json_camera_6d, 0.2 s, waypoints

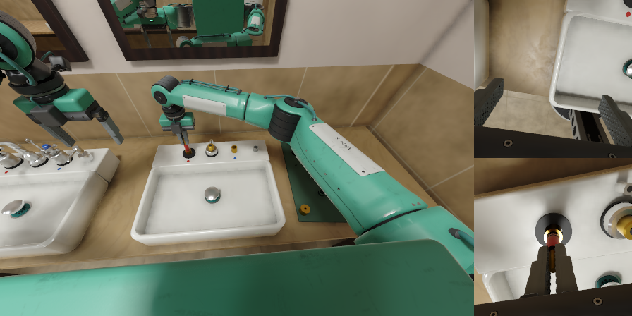R -211 -67 640, 0 65 76, 100 -6 5, 7. L -360 -46 397, -1 64 77, 100 -5 5, 110. Base. Camera 629, 0 -63 -77
{"right": {"position": [-0.211, -0.067, 0.640], "rotation": [-0.079, -0.754, 0.652, 0.997, -0.058, 0.053], "gripper": 0.007}, "left": {"position": [-0.360, -0.046, 0.397], "rotation": [-0.076, -0.769, 0.634, 0.997, -0.054, 0.053], "gripper": 0.110}, "base": [0.000, 0.000, 0.000]}

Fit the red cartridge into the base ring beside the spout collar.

{"right": {"position": [-0.212, -0.067, 0.643], "rotation": [-0.078, -0.754, 0.652, 0.997, -0.058, 0.053], "gripper": 0.000}, "left": {"position": [-0.360, -0.046, 0.397], "rotation": [-0.076, -0.769, 0.634, 0.997, -0.054, 0.054], "gripper": 0.110}, "base": [0.000, 0.000, 0.000]}
